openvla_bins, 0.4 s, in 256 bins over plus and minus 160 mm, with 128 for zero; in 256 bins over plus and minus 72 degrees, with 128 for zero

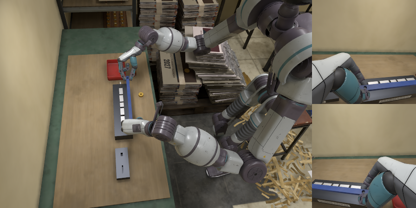R -157 -146 1350, -1 97 26, -100 1 -7, 2, tips 21 41 153, 24 71 155, 9 56 79. L -119 90 1176, -16 -2 99, 98 -14 16, 1, tips 21 -41 153, 24 -72 155, 9 -55 79. Camera 1126, 6 -60 -80

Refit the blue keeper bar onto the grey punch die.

101 137 136 128 128 128 1 128 128 128 128 128 128 128 128 128 102 137 136 128 128 128 0 128 128 128 128 128 128 128 128 128
